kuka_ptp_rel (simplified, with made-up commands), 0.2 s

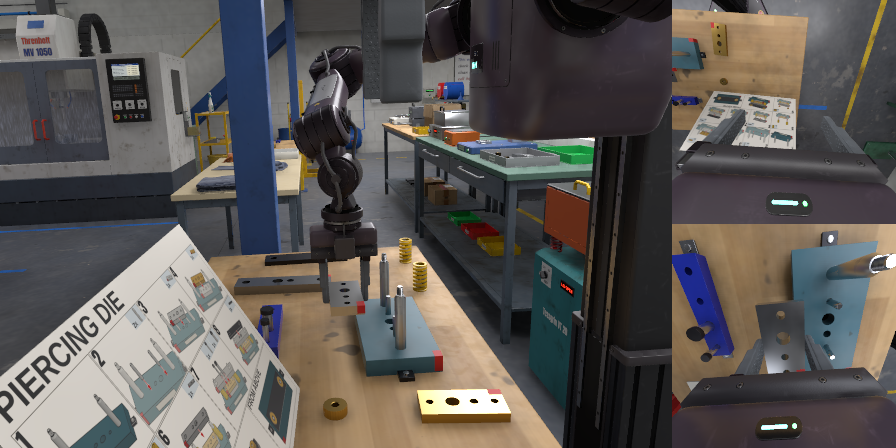R joints 74 33 -107 112 -70 -22 77, 341 -96 91, 0 1 -100, -100 -1 0, 56. L joints 15 136 -7 122 -71 43 119, 339 408 437, 0 -1 -100, 3 100 -1, 110. Torso joints 922. Base. Camera 388 734 431, -4 -97 -25, -100 5 -4

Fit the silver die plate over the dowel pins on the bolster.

R: PTP_REL {A1 -1.63, A2 0.74, A3 -0.87, A4 6.88, A5 -1.56, A6 -4.14, A7 6.09}
R: GRIP(45.8)
L: PTP_REL {A1 0.16, A2 0.00, A3 -0.07, A4 0.08, A5 -0.04, A6 0.01, A7 -0.02}
